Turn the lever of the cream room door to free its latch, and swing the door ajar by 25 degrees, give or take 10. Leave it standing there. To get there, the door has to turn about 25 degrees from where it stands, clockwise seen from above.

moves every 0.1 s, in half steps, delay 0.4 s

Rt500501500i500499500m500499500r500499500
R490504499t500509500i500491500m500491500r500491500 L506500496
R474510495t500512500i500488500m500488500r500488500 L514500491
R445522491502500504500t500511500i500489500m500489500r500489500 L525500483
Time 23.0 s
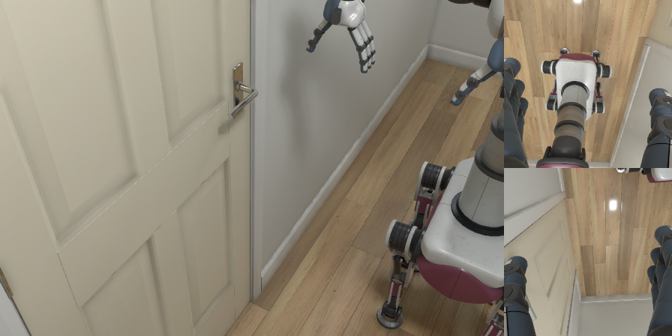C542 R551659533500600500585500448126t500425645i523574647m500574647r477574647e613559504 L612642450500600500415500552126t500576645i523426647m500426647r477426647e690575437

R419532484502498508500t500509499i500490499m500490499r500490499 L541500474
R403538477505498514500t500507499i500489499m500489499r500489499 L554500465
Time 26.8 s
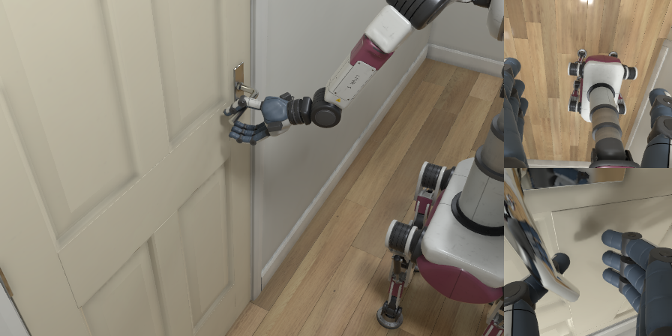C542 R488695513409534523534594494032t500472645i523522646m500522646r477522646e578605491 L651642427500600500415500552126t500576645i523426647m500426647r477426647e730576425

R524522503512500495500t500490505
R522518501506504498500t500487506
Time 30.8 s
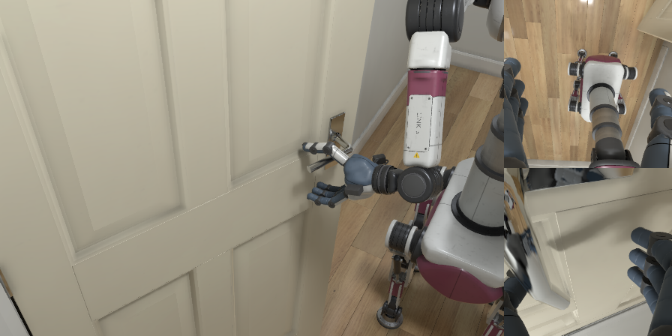C542 R533692465420532551525594478096t500438643i523552647m500552647r477552647e585612485 L650642427500600500415500552126t500576645i523426647m500426647r477426647e730577425

R567466449502506502500
R567470449502506500500
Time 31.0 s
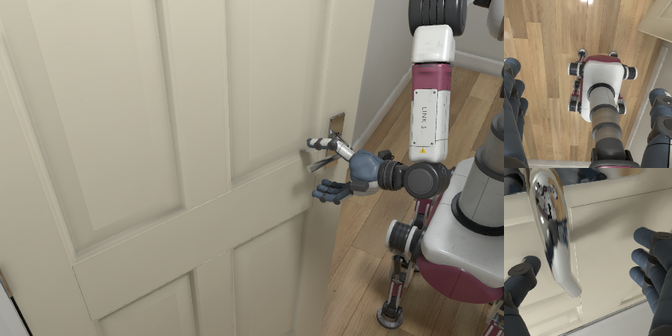C542 R536687463421533552524594478094t500441644i523554647m500554647r477554647e586609485 L651641427500600500415500552126t500576645i523426647m500426647r477426647e730576425

R562474451500506500500e541522480
R554476455500506500500e537526484
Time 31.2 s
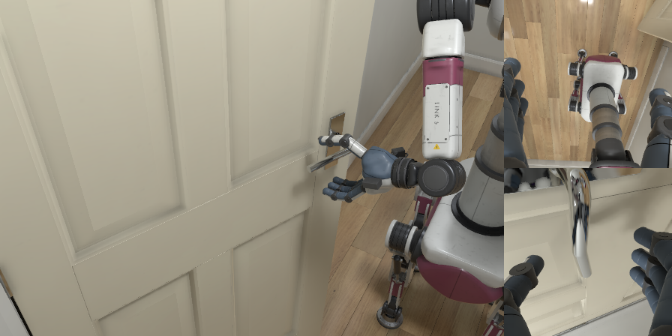C542 R542682458422533553524594477092t500444645i523554647m500554647r477554647e589607484 L651642427500600500415500552126t500576645i523426647m500426647r477426647e730576425

R538482468500504500500e531522484
R525488479500502500500e528510491
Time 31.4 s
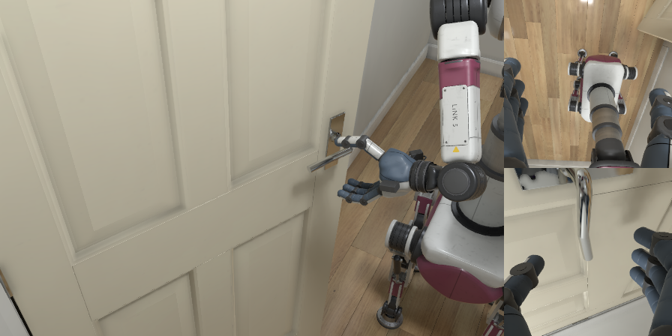C542 R550678452423532555523595477092t500444645i523554647m500554647r477554647e597609481 L651642427500600500415500552126t500576645i523426647m500426647r477426647e730576425

R512494491e516506493
R504500498
